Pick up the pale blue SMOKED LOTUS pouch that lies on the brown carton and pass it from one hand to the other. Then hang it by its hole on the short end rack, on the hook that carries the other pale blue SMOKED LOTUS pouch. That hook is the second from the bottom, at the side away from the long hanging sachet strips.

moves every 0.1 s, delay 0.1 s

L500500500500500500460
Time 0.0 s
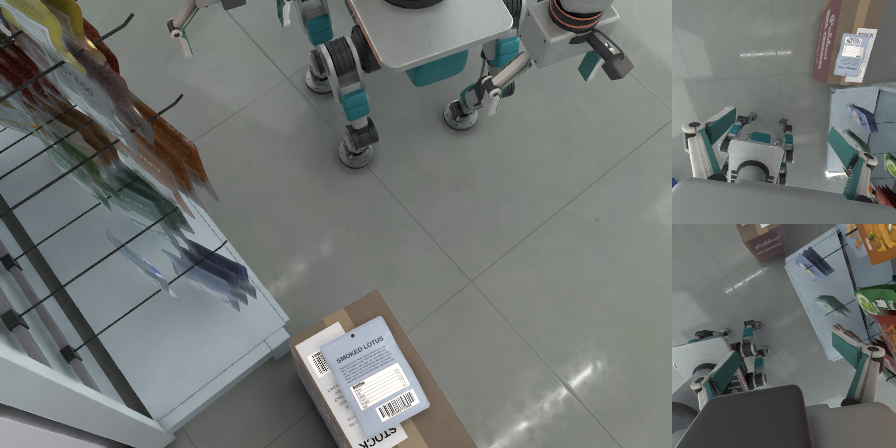C568 R464732423500600500407500462144e427596450 L575725393500600500407500463144e632667455

L500504500497503502460
L499511499493507506460
L499517498489511510500
L498520498487514512468
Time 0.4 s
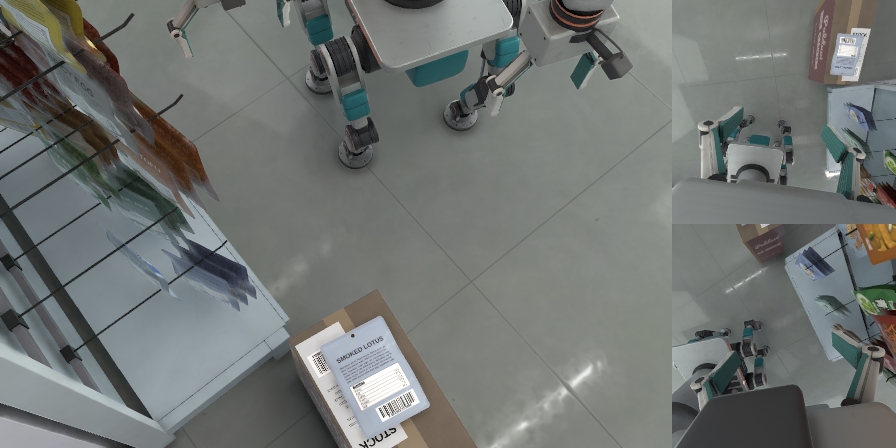C568 R464732423500600500407500462144e427596450 L575727393497600496406495467114e634669456

L498519498486514513500
L497519498485514513500
L498519498485514513500
L498520498485514513500
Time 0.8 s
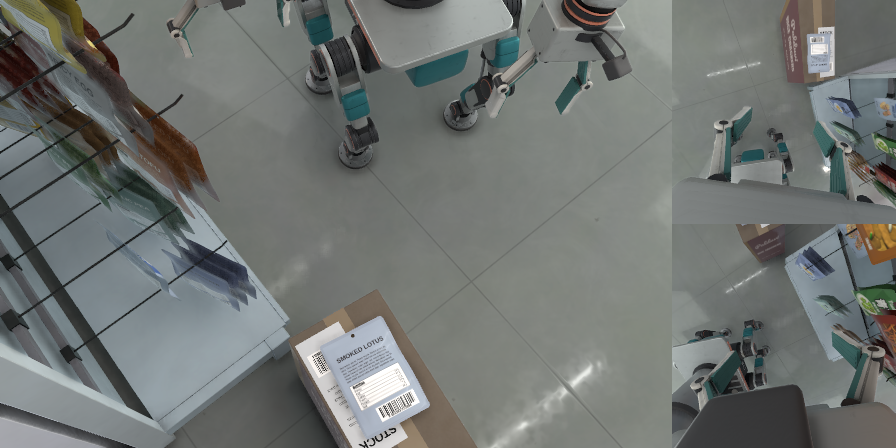C568 R464732423500600500407500462144e426596450 L574733393480596481404477485104e645682462

L498519498486514513500
L497519499486514512500
L497519499486514512500
L498520499485514512500
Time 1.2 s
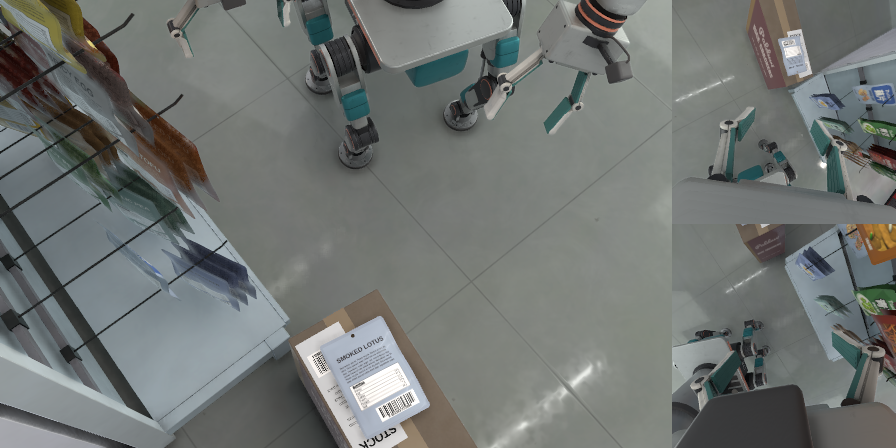C568 R464732423500600500407500462144e426596450 L573740392463588471407463506095e653696471

L498520499485514513500
L498519499485514513500
L498519499486514513500
L498519499486514512500
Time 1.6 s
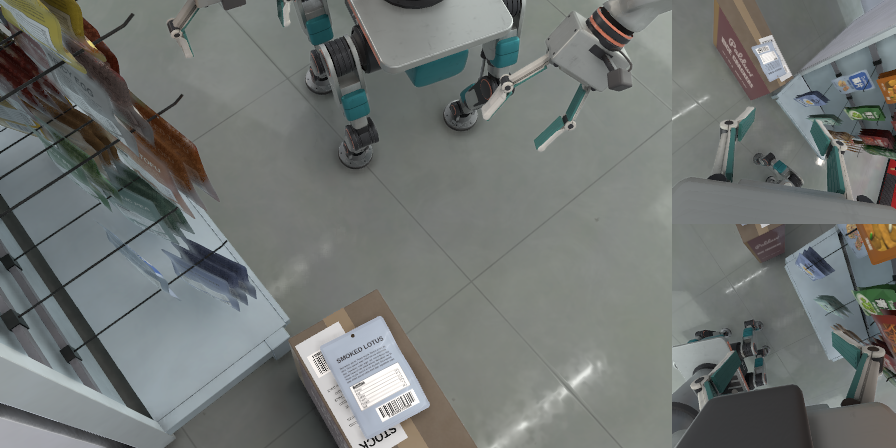C568 R464732423500600500407500462144e426596450 L573746392448577465415454525095e657709482

L498519499485514512500
L498519499485514512500
L498519499485514513500
L498518499485514513500
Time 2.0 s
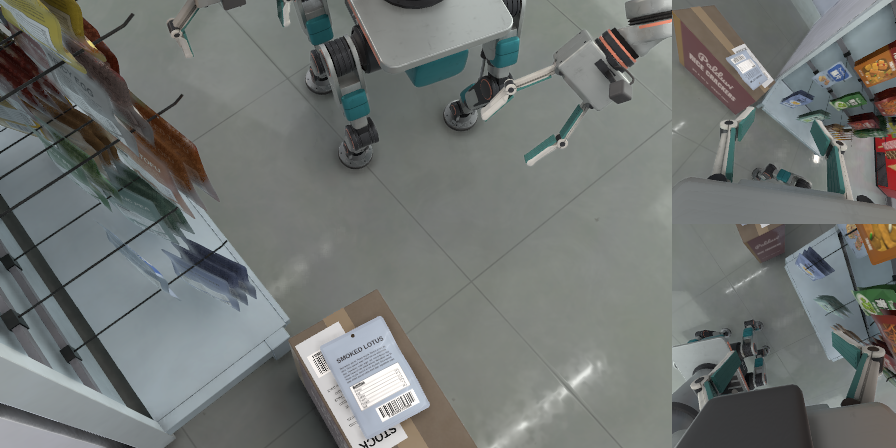C568 R464732423500600500407500462144e427596450 L572753391430561463430449549095e656719490

L498519499485514512500
L499518499485514512500
L499517500486513511500
L498515500488511510500
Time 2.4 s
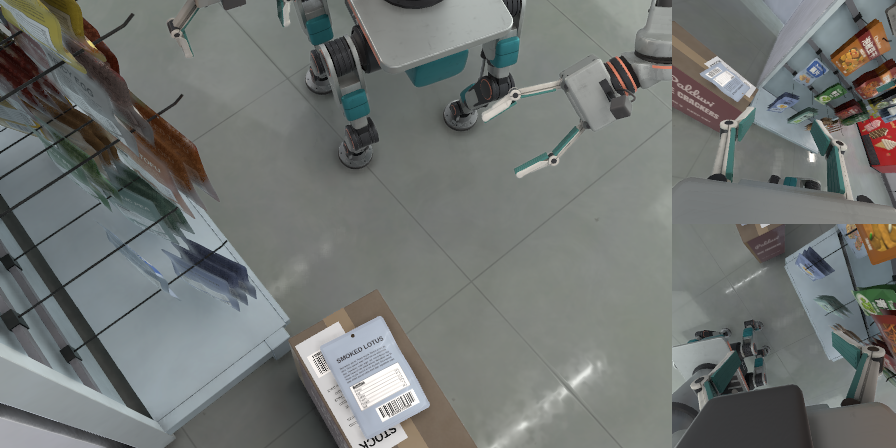C568 R464732423500600500407500462144e427596450 L571758391418546467445449566095e650726494

L498510500492507507500
hold
L500501500498501501500
hold
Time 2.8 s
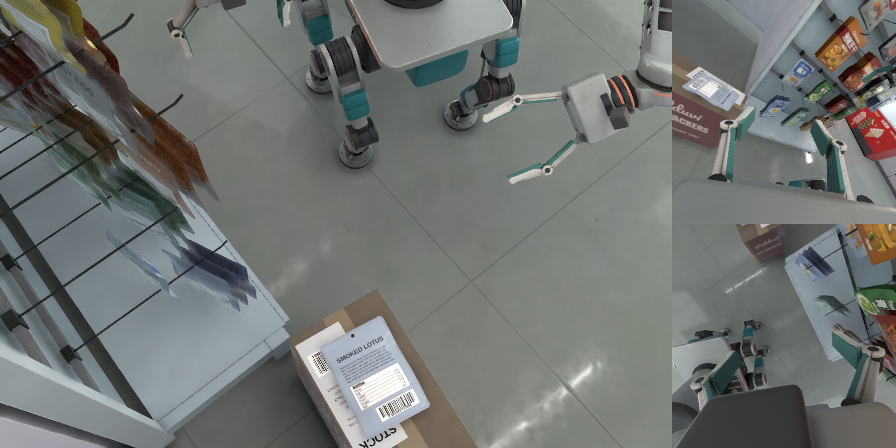C568 R464732423500600500407500462144e427596450 L571762391410534471457452577095e643728493

hold
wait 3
R501501500500499500500
R502502499500498499500e495505499
R503504499500497499500e491509499
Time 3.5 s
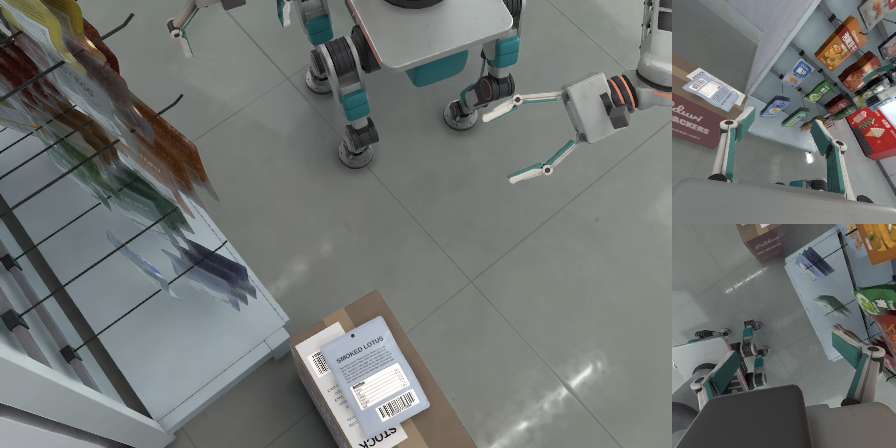C568 R464732423500600500407500462144e427596450 L571762391411534471457453577095e643728493

R503505498500497498500e487512499
R504506498499496498500e485515499
R506507497499495498500e483518498
R507509496499493498500e480522497
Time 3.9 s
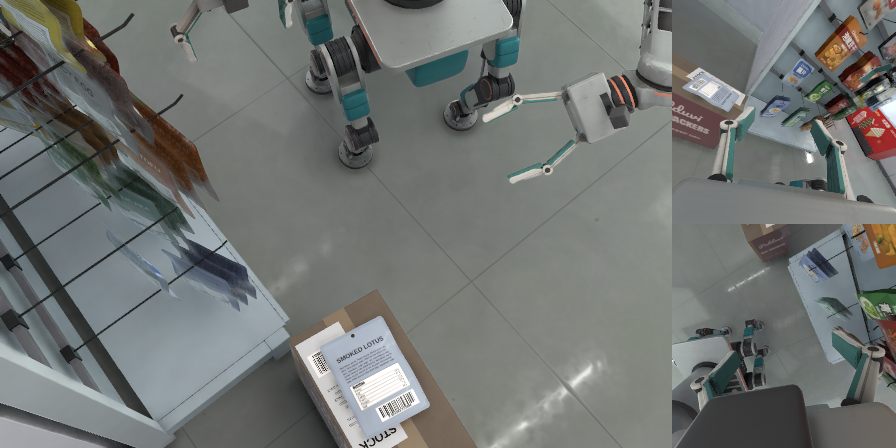C568 R465734422502600500409502459144e423599450 L571762391411534471457453577095e643728493

R508510495499493497500e479525498
R509510493498492496500e477529499
R511511493497492496500e476532499
R513512491496491496500e475536498
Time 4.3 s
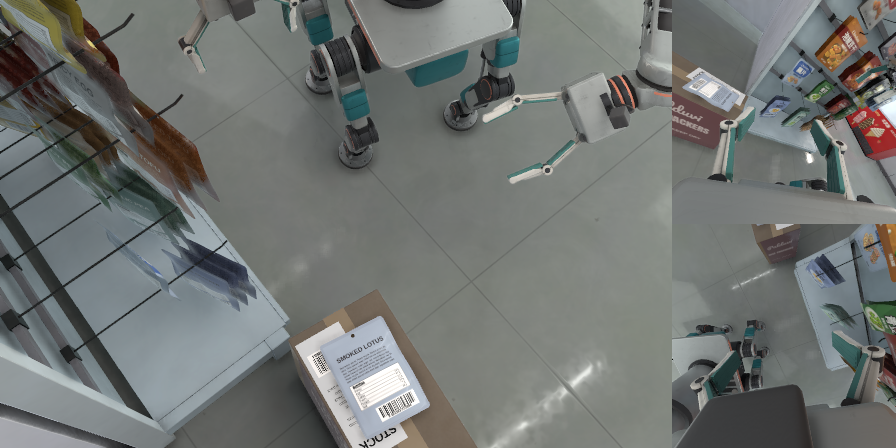C568 R468737421505600499413504452144e416608449 L571762391411534471457453577095e643728493

R514513490495491496500e475541498
R515513487495491496500e475545499
R516513486494491496500e475549500
R518513483493491496500e477552500
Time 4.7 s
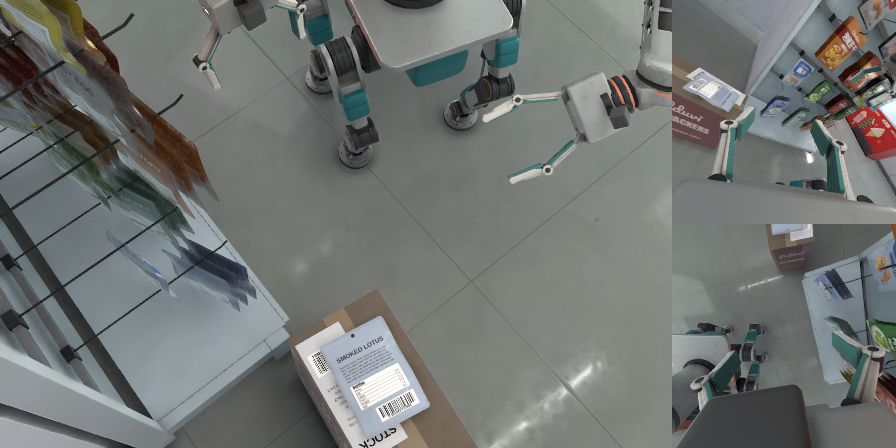C568 R472741418510599495418506442144e408621448 L571762391411534471457453577095e643728493

R519513482491492495500e479555503
R521513480490493495500e483559502
R522512478490494495500e485562503
R524510476489494496500e488564502
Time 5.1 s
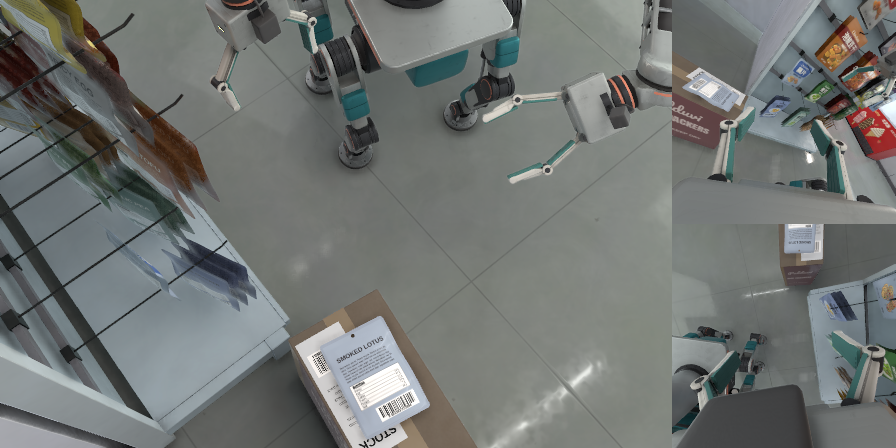C568 R478745412516598488425504434144e400639448 L571762391411534471457453577095e643728493

R524509474488495496500
R524508474487496496500
R524507472487498496500e500568507
R524505471487500496500e505567507
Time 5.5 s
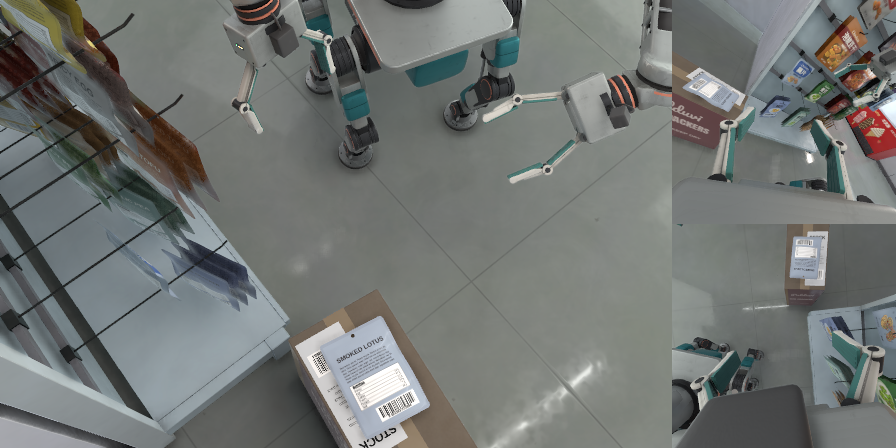C568 R485748405522595478429500429144e397662450 L571762391411534471457453577095e643728493

R524503471487501496500e511566507
R523501472487502496500e515567509
R521500472487503497500e519566510
R519499473488505497500e524565511
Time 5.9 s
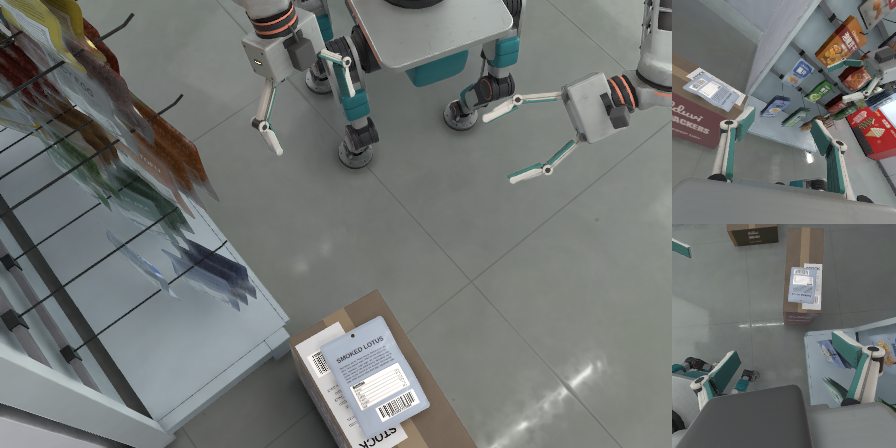C568 R494750395526590465429493430144e400685452 L571762391411534471457453577095e643728493

R517498473489507498500e528563511
R515497475489508498500e532560512 L500500500
R513497477490508498500e534557513
R512497480491509498500e537554513
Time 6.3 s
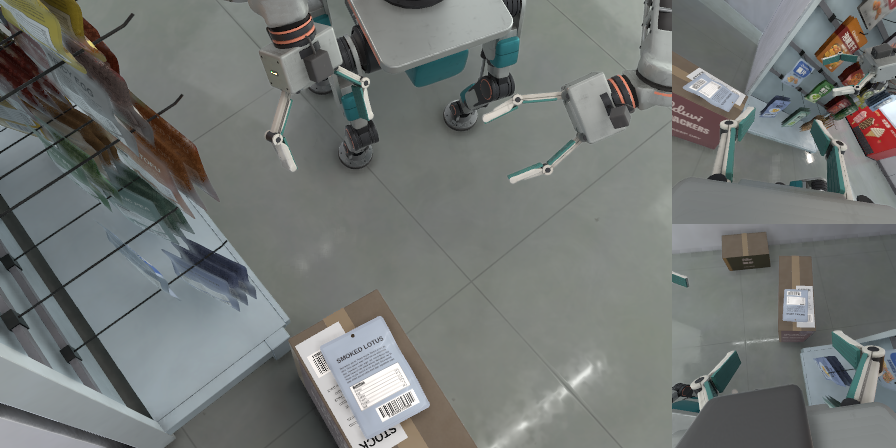C568 R501749385526582450424486436144e409706455 L571762391411534471457453577095e643728493

R510497482492509499500e539550513
R508498484494510499500e541546513
R507498486495510500500e542541513
R505499488496510500500e542537513
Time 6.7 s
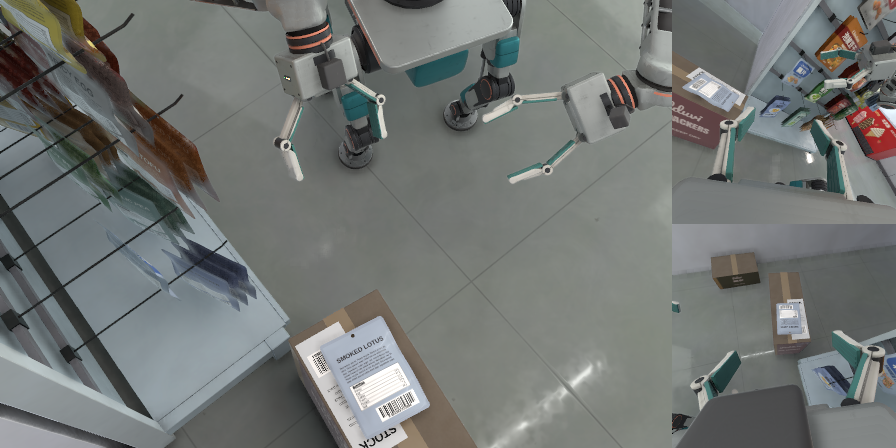C568 R504748378522577440418482446144e421723460 L571762391411534471457453577095e643728493

R505499491496510500500e542533512
R504500493497510500500e540530512
R503500495498510500500e539526512
R502500496499509500500e537522511
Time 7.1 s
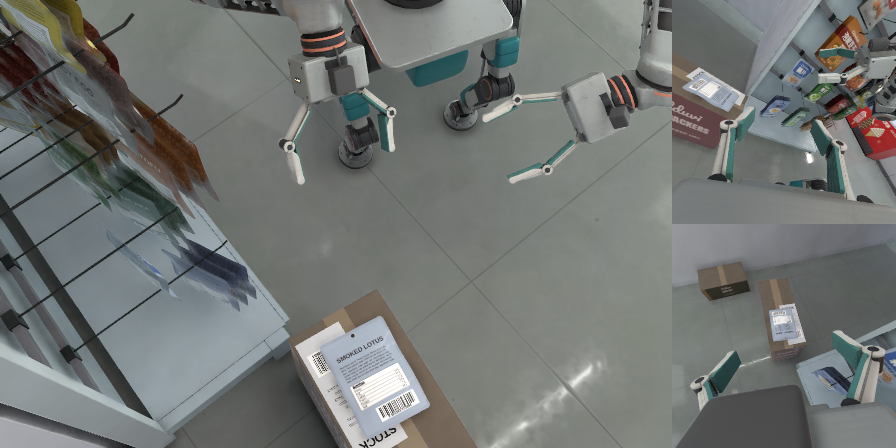C568 R506748375516575435413480455144e435735464 L571762391411534471457453577095e643728493

R502501498499508500500e535519510
R502501499500507500500e532516509
R502501500500507500500
R501500501500506500500e525510507
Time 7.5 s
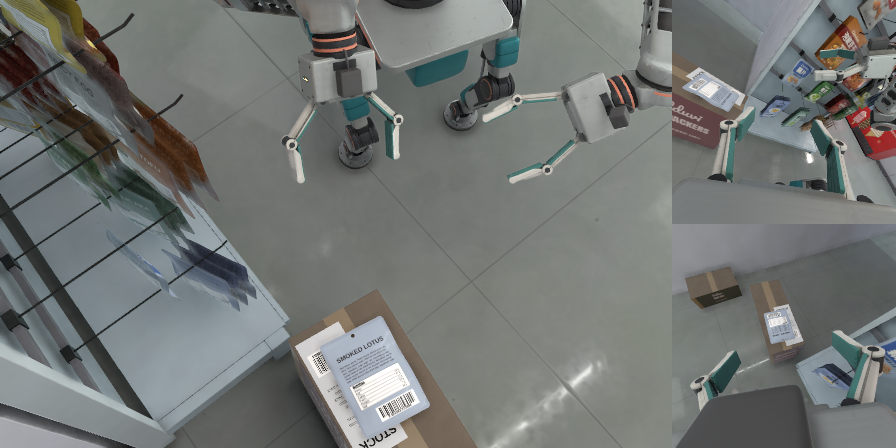C568 R507749374509574433408480465144e447742468 L571762391411534471457453577095e643728493

R500501501500505501500
R501502501501504500500e520507506
Re516505504
R501501501501502500500
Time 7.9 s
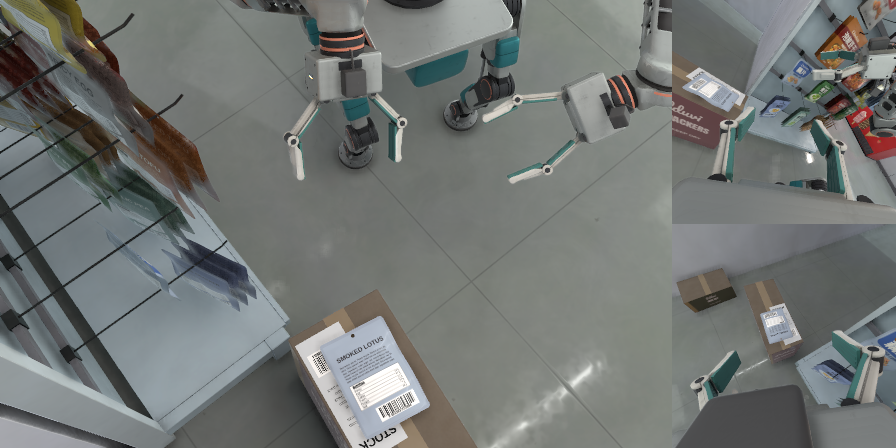C568 R507749374505574433406480471144e454745470 L571762391411534471457453577095e643728493

hold
hold
hold
R501505480502501502460 L498503496494502497500
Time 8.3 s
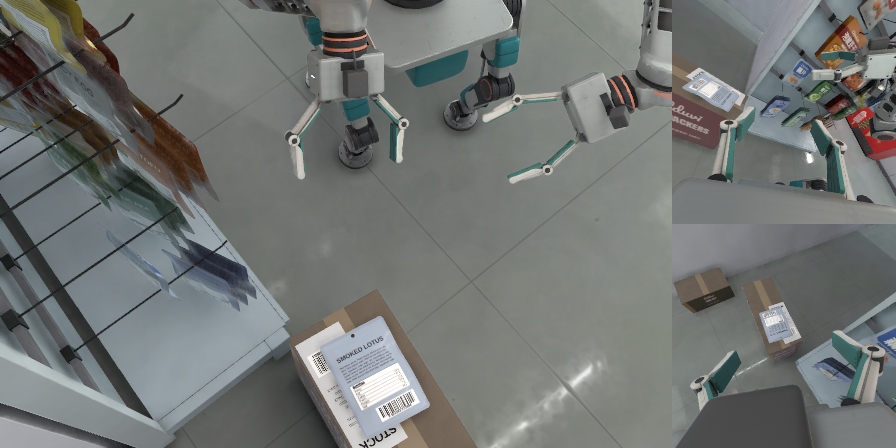C568 R507749374504575434406480473144e458746471 L571762391411534471457453577095e643728493

R502510460504502503460 L495507493488504493500
R503513443506503505460 L493509490483505490500
R503514440507503505460e521485448 L493510489482505489500
R503513440506503505473 L492509490482505490500
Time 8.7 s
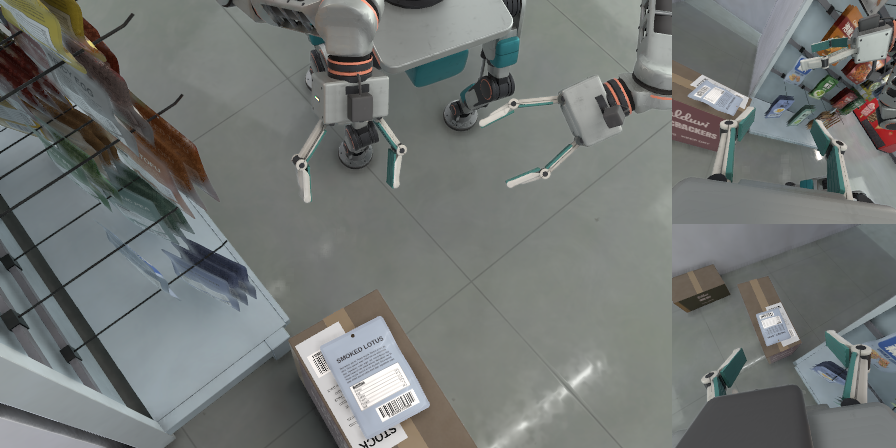C568 R508751367501577436406479473129e462744462 L570764390411536471457461582095e641728491

R502514440506502505500 L492509489482505490500
R502515439506502505500 L492510489482505490500
R503514439506502504500 L493509489481505490500
R503513440506503504500 L494510489481505489500
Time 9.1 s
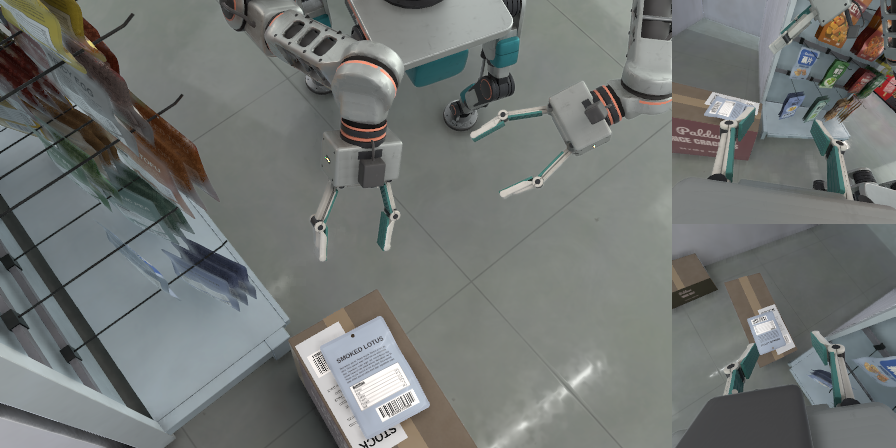C568 R509757344493582443407474475090e470737444 L567767386414540468460488591095e637728489

R502514440506503504500 L493510489482505489500
R502514440506502505500 L492510490482505490500
R502514442506502505500 L493509490483505490500
R503511448505502504500 L493508491484505491500
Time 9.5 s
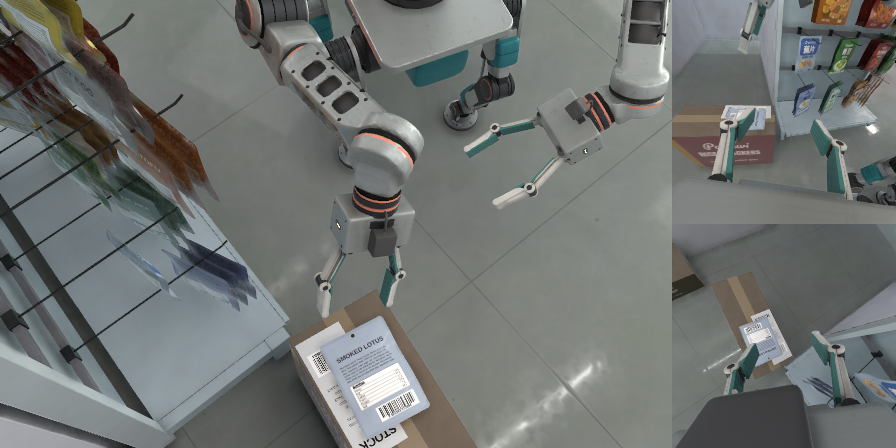C568 R510762323487586450407471476090e479725428 L565770382417543464466513593095e633728488

R502509457503502503500 L495506492487504492500
R501505472502501502500 L497504495491502495500
R500503486
hold
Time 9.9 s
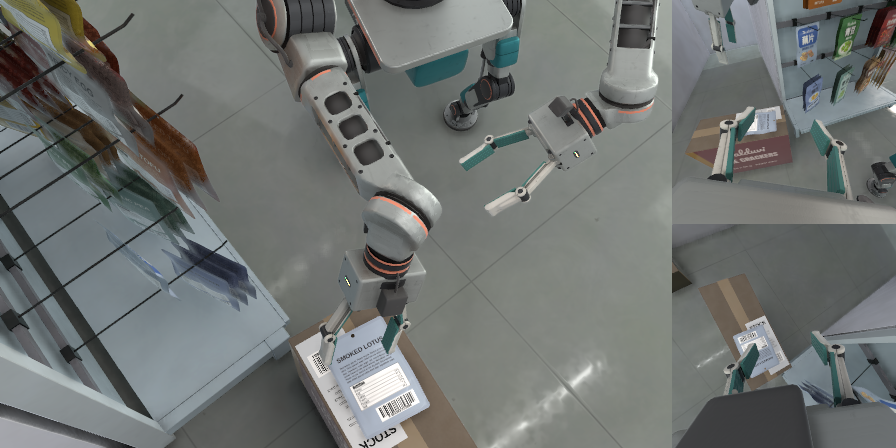C568 R511765309482587455408468476090e489709414 L563773379419545461472529591095e630728487

L500500500
hold
hold
R500501500 L500501500
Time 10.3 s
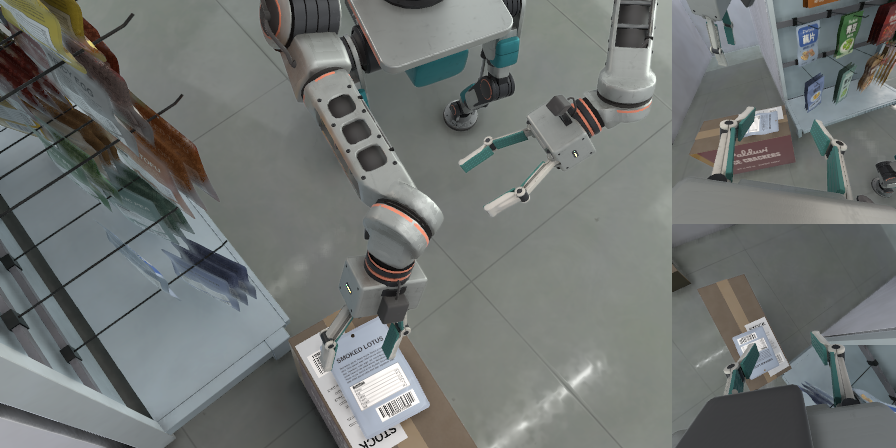C568 R511765307481588455408468476090e490707413 L563773379420545460473532591095e629728487

R499506500e498508501 L499505501e499506500
R499512501e499516501 L499511501501500500500e499513501
R499520502e500527501 L499519502e499523501
R500526501e502535501 L500524501501500501500e500530501
R500531501501500500500e503540501 L500530501e500534501
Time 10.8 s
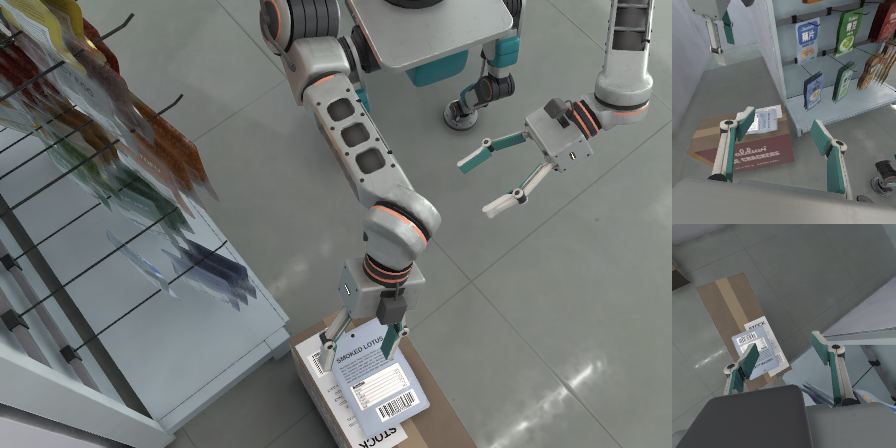C568 R511768307481588455408468476090e490711414 L563775379420545460473532591095e629732487

R500537501e503543500 L500535501501500501500e500537501
R500536501501500501500e503544500 L499535501e502538501
R501535501e502545500 L499533502e504538501
R501531501e502545500 L499531502e506538501
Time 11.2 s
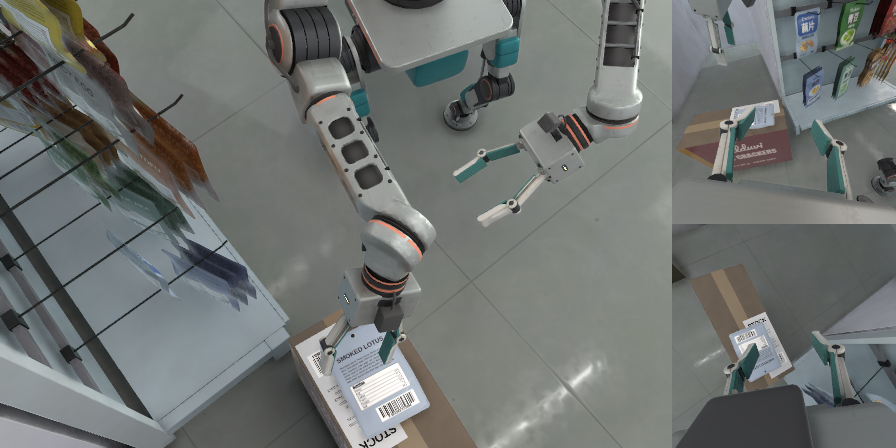C568 R511781308481588457408468475090e490725414 L562787380419545461472530591095e629743487

R500531501e502545500 L500530502501500500500e506537501
R499529501501500500500e503544500 L499528501e506537501
R499529501e503544500 L500528501e507537500
R499529501e504544500 L499529501e507537500
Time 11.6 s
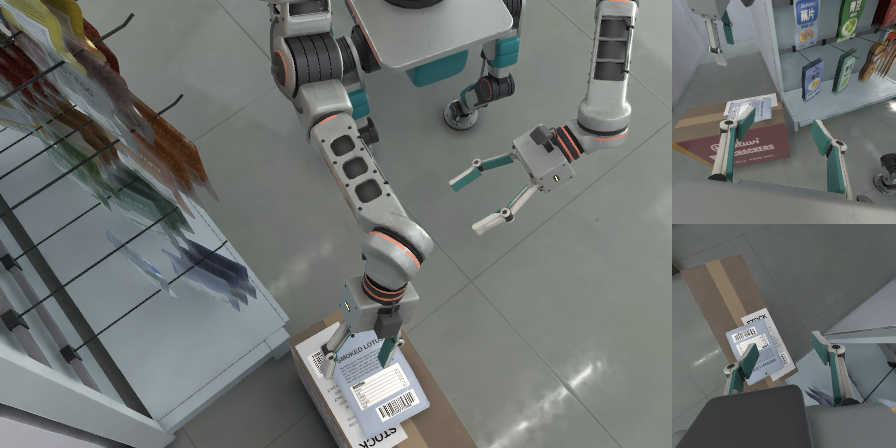C568 R511790308481588457409468475090e491741414 L562797381420545461473529592095e631756488

R500529501e504544500 L500529501e508537500
R500528501e505544500 L500526501500500501500e508537500
R500528501500500501500e506543499 L500526501e508537500
R500527501e507543499 L499525501e508536499
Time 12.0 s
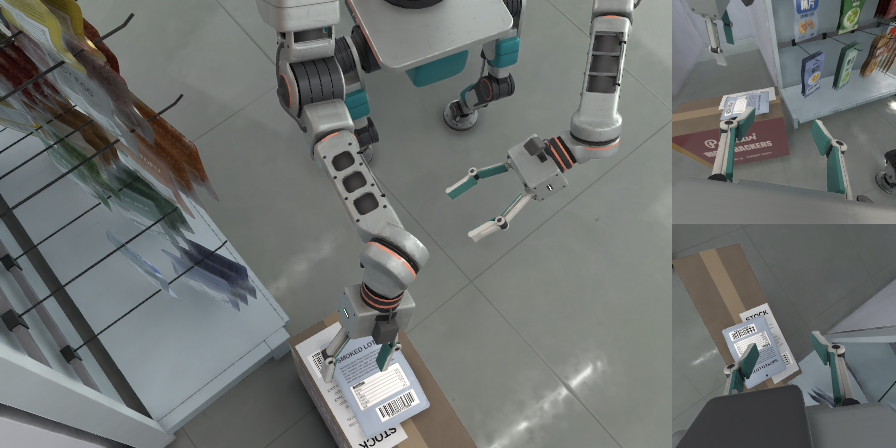C568 R511802309481589458409468475090e492756414 L562808381419545462473529592095e634769488

R500526500e507542499 L499527500e508536499
R500524500500500500500e507541499 L500525500e509536499
R500524500e508541499 L500525500e508535499
R500524499e509540499 L500524500e508535498
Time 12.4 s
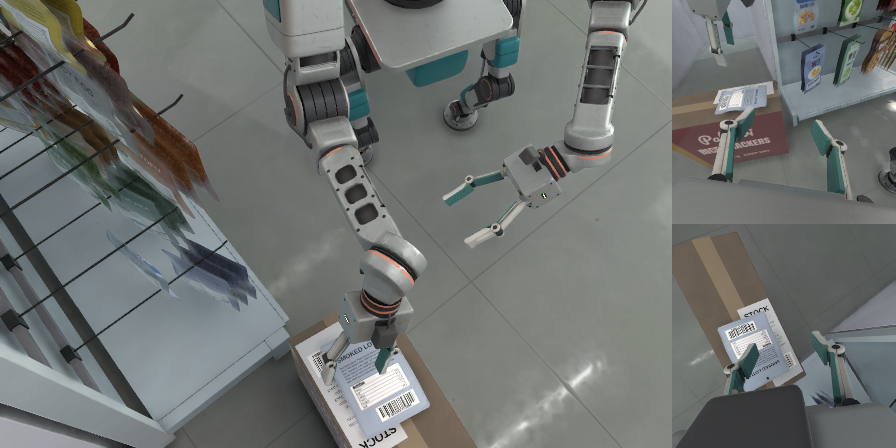C568 R511811309480589458409468475090e495770414 L562817381419545462472529592095e636781488

R500523499e510540499 L500523499e508534498
R500523499e511539499 L501523499e509534497
R500523498499500500500e512538500 L501523498e509533497
R501521498e512537500 L501522498499500500500e509532497
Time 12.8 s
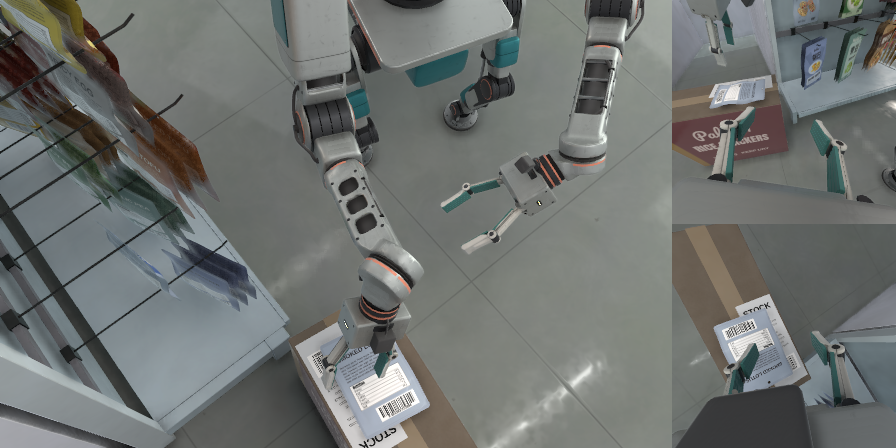C568 R510819309481589458409468475090e498784414 L562825381419545462472529592095e639793487

R500519498498500500500e513535499 L501521498e509531496
R501517497e514533499 L501520497498500499500e509529496
R501515497e516531498 L501517497e510527495
R501511496499500500500e516526497 L501513496e510524494
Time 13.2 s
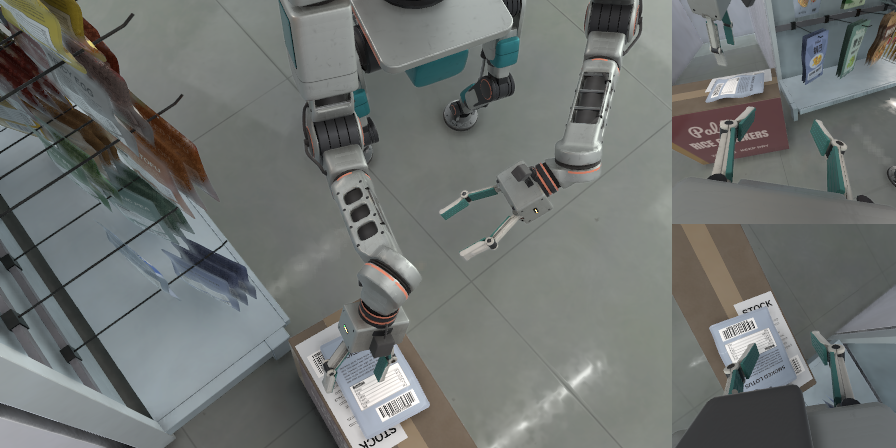C568 R511825308481588457409468475090e502796414 L562832381419545461472529592095e642803486

R502505497498500499500e516518498 L501507496499500500500e510516494
R501500497e513509500 L501502496e509507495
R501497498 L501499498499500500500
hold
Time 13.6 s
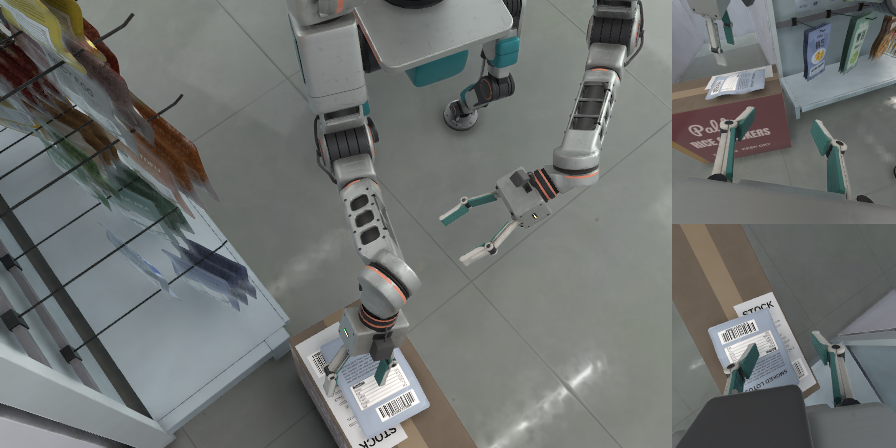C568 R511828307482588455408469475090e508803413 L563835379420545461473531591095e646809484

hold
hold
R499520500 L498504498496501498500
R497536499500501501500 L496506496492502495500
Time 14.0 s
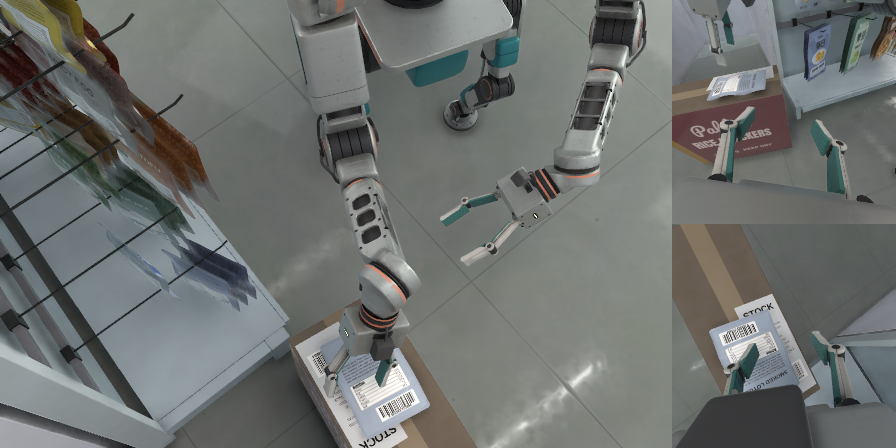C568 R511827307482587455408468476090e508803413 L563835379420545460473532591095e646809483

R496546499 L495508494488503493500
R497540499 L495508493487504493500
R499529499500500500500 L495507493487504493500
R499522500 L495507493487504493500
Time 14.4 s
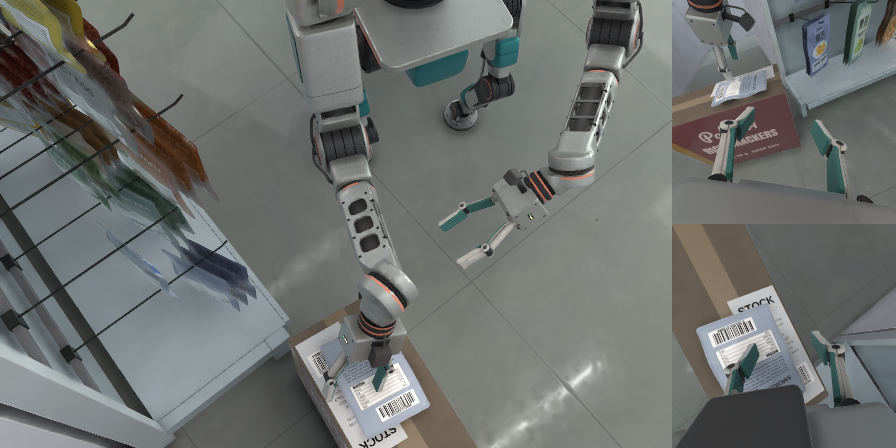C568 R510839306481587455408467477090e504805415 L561837377421545458478543587095e645810483

R499517500 L494507493487503493500
R500512502 L495507493487503493500
R502508505 L494508493487503493500
R504505510 L495507493488504493500
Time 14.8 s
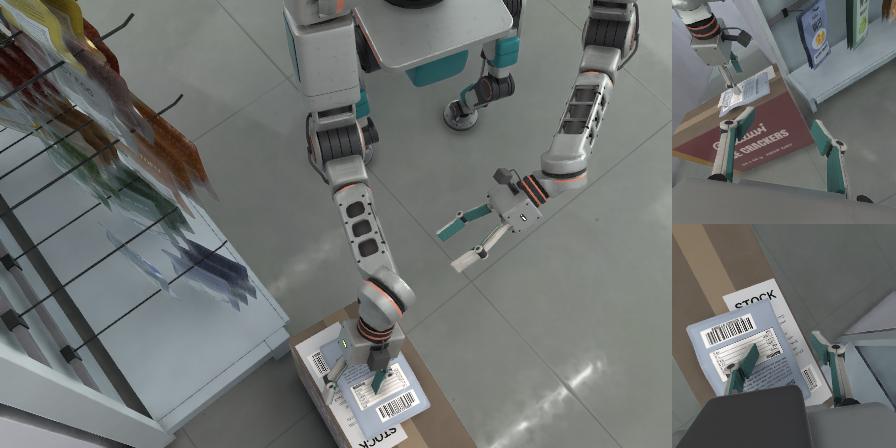C568 R510845306481587455408468477090e502805415 L560839375423545455485556581095e642810482

R507504518 L495507493488504493500
R509503524 L495507492487504493500
R512502530 L495507492487503493500
R514501533e499510525 L494507492487503492500
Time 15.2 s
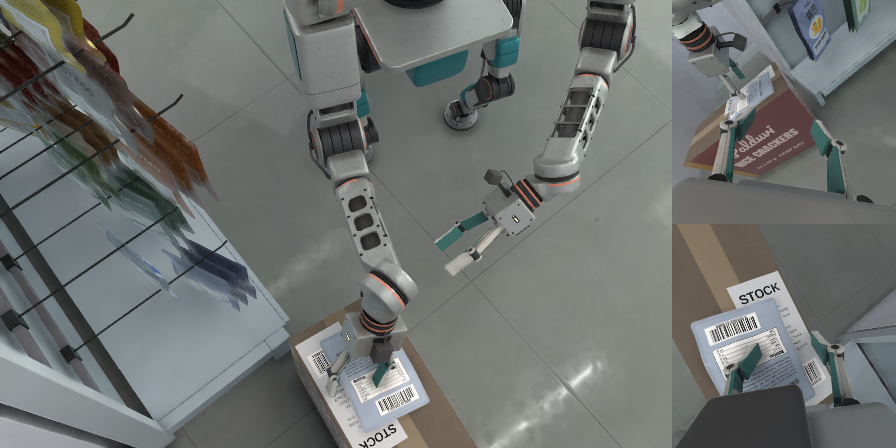C568 R512846309481587455408468477088e503807420 L558841373424545452494568573095e641810481

R515501535e493510525 L495507493487503492500
R515501535e489509523 L495507493487504492500
R513502531e493508520 L495507493487504493500
R511502526e493506516 L495506493487504493500
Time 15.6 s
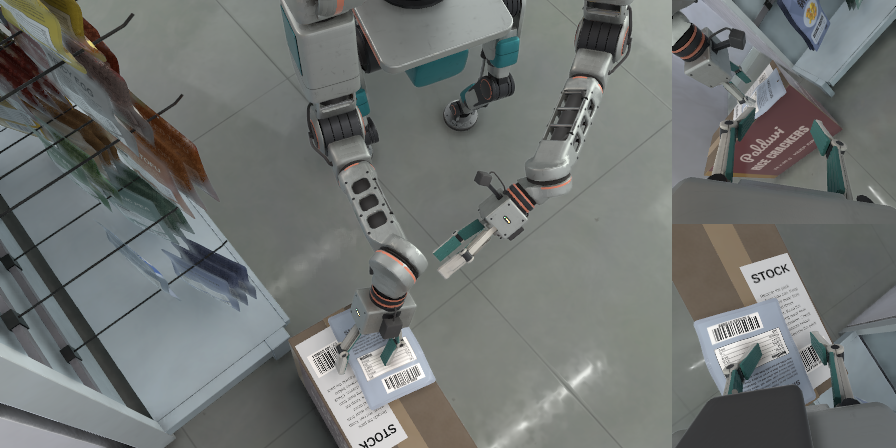C568 R517846321481587455408468477088e502811428 L556844370427544448505580560095e639810481

R508502520e496504512 L494506493487503493500
R506501515e498503509 L495507493488503493500
R504500509 L494507493488503493500
R502498505 L495508493488504493500
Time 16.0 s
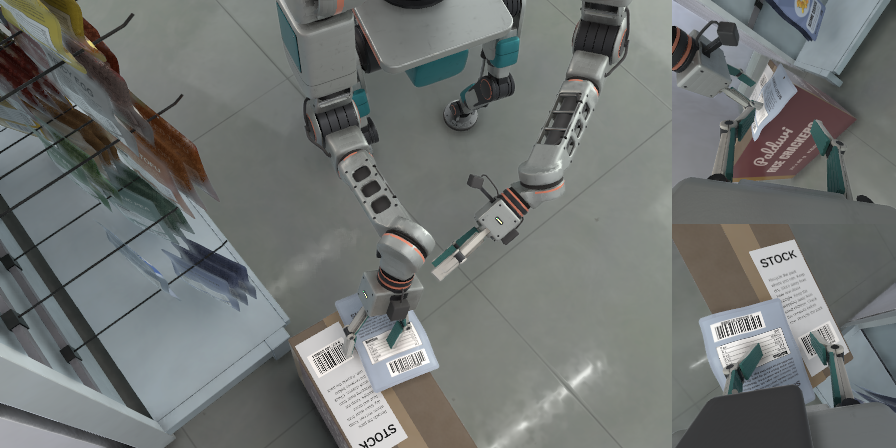C568 R520846329481587455408468477088e500812433 L554846367428541445514587547095e637809479

R501492502e499499497 L495507493487504493500
R501483501e500498494 L495506493487504493500
R500468500e503497490 L495505494489503494500
R500459499e507495487 L496504494491502495500
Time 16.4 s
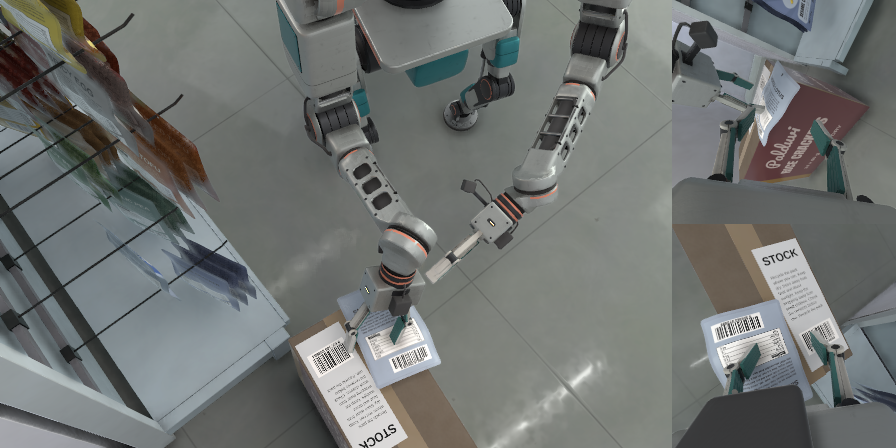C568 R520844330481587455408468476089e500812433 L553848365429539442524592533095e636809477

R500466499e506496489 L498503496494501497500
hold
hold
hold
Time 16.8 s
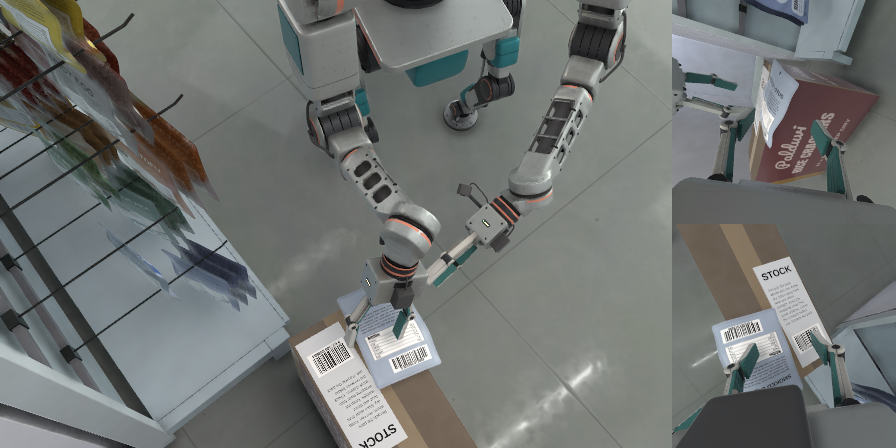C568 R520833330481587455408468476090e502811430 L552849363429537440529593524095e635808476

hold
R500500500
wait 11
R489503503494497501500 L490505490500501500500
R479506506487493502500 L479510479500503501500
